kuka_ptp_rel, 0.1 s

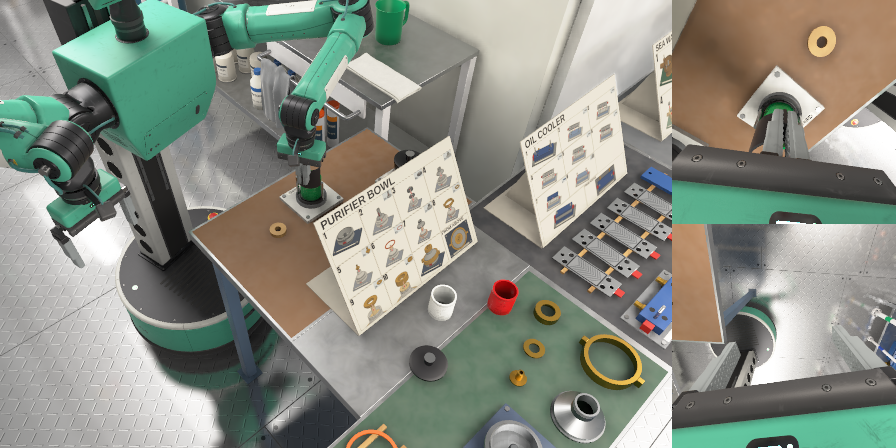R joints -5 126 19 103 127 -92 22, 465 -452 354, 0 0 -100, 0 -100 0, 110. L joints 104 26 -101 107 -80 82 5, 521 52 130, 0 0 -100, -96 -28 0, 4. Torso joints 565. Base. Camera 1162 -736 1115, -37 54 -75, 82 57 0

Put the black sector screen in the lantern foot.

L: PTP_REL {A1 -1.11, A2 -0.07, A3 -0.66, A4 0.06, A5 -1.29, A6 -0.85, A7 0.22}
L: GRIP(0.0)
